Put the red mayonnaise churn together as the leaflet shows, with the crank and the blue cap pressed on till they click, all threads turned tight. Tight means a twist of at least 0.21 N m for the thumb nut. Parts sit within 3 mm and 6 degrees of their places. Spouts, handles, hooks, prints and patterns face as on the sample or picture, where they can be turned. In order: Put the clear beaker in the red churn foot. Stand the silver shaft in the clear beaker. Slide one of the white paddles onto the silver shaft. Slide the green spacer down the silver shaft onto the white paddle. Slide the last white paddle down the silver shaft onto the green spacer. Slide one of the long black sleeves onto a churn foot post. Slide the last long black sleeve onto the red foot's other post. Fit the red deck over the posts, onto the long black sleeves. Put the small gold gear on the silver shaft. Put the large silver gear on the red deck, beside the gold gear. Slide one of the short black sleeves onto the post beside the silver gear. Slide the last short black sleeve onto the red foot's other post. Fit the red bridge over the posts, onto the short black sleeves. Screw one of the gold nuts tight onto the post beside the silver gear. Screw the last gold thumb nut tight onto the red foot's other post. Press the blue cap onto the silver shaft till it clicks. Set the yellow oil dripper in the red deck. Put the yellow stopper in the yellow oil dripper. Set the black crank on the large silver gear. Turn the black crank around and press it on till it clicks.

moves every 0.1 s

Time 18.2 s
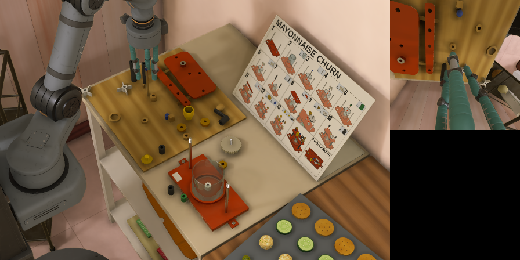C551 R463836578500600499494499400037e432730539

R500499500500500500463
hold
R500500500
hold
hold
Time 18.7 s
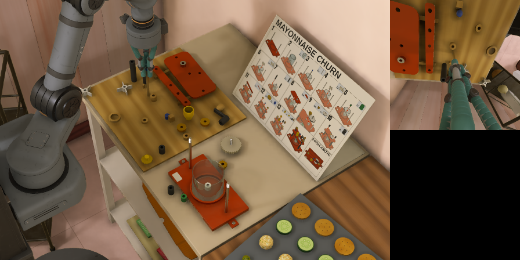C551 R463836578500600499494499400007e432730539

hold
hold
hold
hold
hold
R499493500
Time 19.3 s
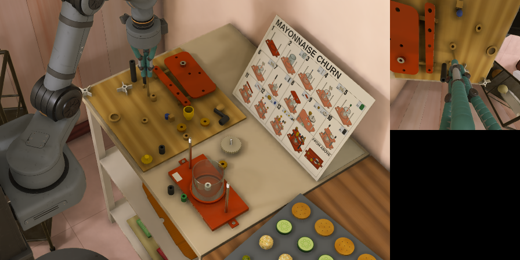C551 R463836578500600499494499400006e432730539

R500486499
R503478494501500499500
R507473486
R514471473
R519473462
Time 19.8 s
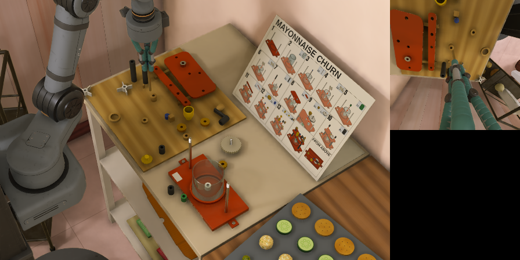C551 R466824572501600500494501400006e430726531

R522476456
R522478455499500501500
R522478455
R522478455e502496479
R523479455499499500500
